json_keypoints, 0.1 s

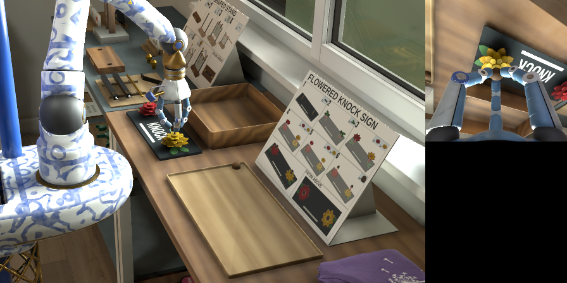R 394 154 78, 0 0 -100, 10 100 0, 17, tips 0 -16 146, 15 8 146, -14 8 146. Base. Camera -149 -1531 930, 32 83 -46, 93 -36 2
{"arm": {"points": [394.3, 154.5, 197.8, 392.5, 135.9, 77.9, 396.1, 172.3, 77.7], "thumb": [0.0, -15.6, 145.7], "index": [14.6, 8.5, 145.5], "middle": [-14.4, 8.0, 145.7]}, "base": [0.0, 0.0, 0.000]}

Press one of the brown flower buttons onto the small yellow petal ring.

{"arm": {"points": [393.5, 154.0, 197.3, 392.5, 142.9, 77.3, 394.7, 164.7, 77.3], "thumb": [0.0, -1.4, 138.0], "index": [-4.0, -1.8, 133.9], "middle": [4.4, -2.1, 133.9]}, "base": [0.1, 0.0, 0.000]}
